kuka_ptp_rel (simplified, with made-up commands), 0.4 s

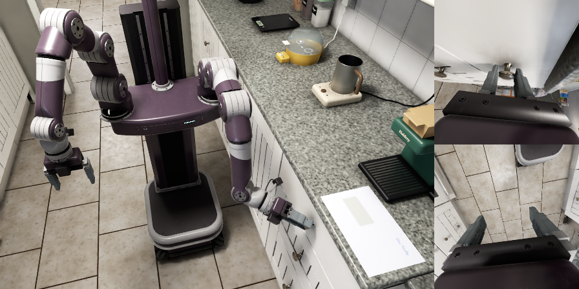R joints 26 4 29 109 -1 38 -26, 347 -333 170, -1 0 -100, 0 100 0, 94. L joints -1 62 20 79 61 -62 -129, 612 348 63, 57 76 -30, 46 0 89, 35. Torso joints 652. Camera 1073 -43 942, -70 16 -70, 24 97 -1

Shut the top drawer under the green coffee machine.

R: PTP_REL {A1 0.00, A2 -0.04, A3 0.01, A4 0.05, A5 0.02, A6 -0.03, A7 -0.02}
L: PTP_REL {A1 -0.23, A2 0.12, A3 0.05, A4 -0.04, A5 0.15, A6 -0.43, A7 -0.01}
L: GRIP(56.8)
